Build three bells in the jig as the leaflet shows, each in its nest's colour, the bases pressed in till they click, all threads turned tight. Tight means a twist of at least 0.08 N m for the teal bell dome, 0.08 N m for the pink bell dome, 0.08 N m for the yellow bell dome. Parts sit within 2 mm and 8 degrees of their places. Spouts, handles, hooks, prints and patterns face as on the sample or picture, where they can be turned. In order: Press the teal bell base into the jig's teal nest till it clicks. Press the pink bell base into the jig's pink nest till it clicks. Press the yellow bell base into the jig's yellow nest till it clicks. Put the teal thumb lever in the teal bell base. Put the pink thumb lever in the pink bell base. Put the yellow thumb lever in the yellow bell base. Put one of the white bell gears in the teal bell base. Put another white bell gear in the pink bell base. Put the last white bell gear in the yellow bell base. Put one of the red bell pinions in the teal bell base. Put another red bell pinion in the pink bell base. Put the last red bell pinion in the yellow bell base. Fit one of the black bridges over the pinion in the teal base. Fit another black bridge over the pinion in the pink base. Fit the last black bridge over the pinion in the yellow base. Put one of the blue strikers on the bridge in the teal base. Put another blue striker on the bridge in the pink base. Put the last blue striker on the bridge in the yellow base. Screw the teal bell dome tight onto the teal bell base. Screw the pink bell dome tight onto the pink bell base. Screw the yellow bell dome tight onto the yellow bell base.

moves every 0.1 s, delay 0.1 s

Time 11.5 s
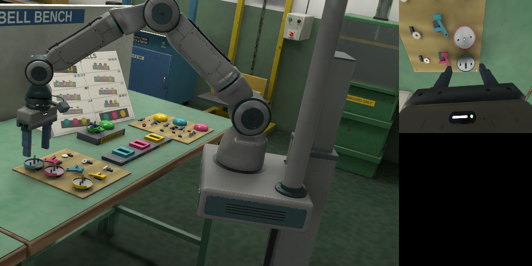C519 R405637557500600500464500407066e477533574

R499518500
R500516500e493508503
R500513500
R501509500
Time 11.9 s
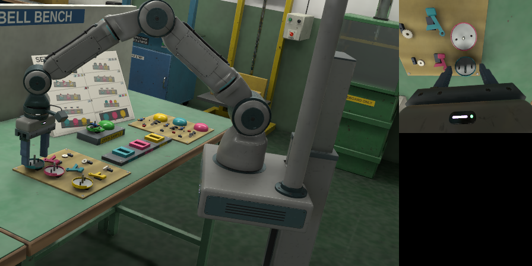C519 R404644557500600501464500407066e474536574

R501505499
hold
hold
R500499500499500500479
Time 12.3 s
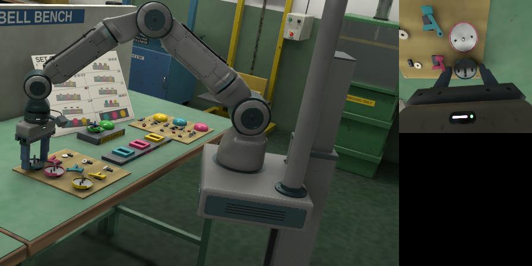C519 R404646557500600500464500407066e473537574

hold
hold
hold
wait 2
R500493501
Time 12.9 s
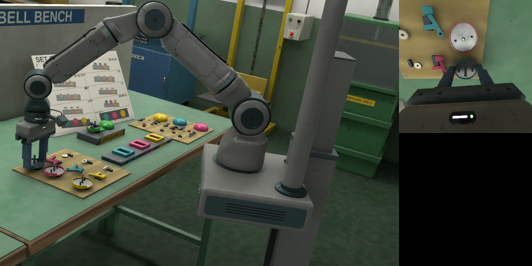C519 R404646557500600500464500407054e473537575

R500484501
R502473503
R507467506500501500500
R517469514
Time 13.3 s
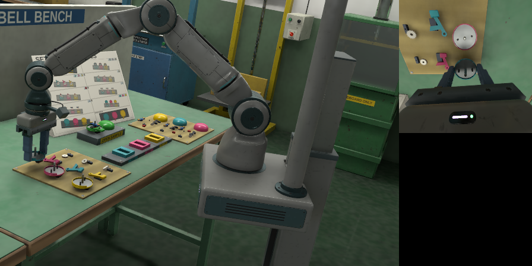C519 R405639557500600500464500407054e476534575

R526476523500502500500
R535486531
R540493536500502499500
R543498538
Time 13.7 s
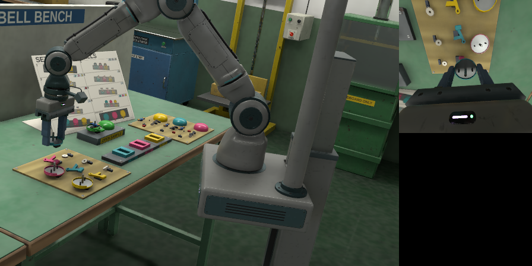C519 R417630566499600499462499408054e486523580

R543499538501502499500
R543500537501502500500
R543500537500502500500
R543499538
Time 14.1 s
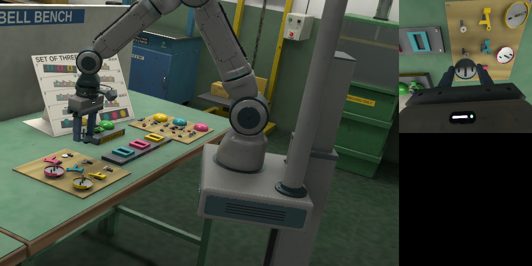C519 R435630581499600500459500409054e498514585

R542499538500502499500
R542502537
R540506535500502500500
R532514528
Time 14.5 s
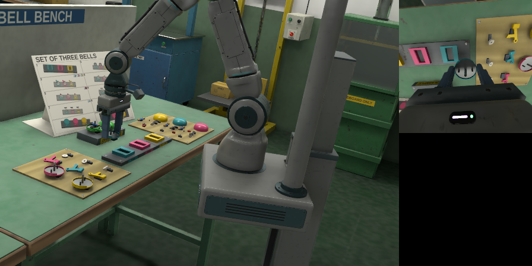C519 R453631595500600500457500410054e509507590

R522521519
R511523509501501499500
R504518504
R500509500
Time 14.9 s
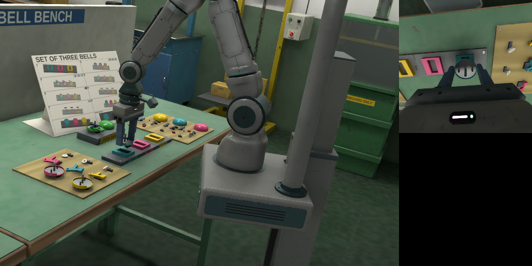C519 R461639601500600500455500410054e510507593

hold
hold
hold
R500503500
R500505500
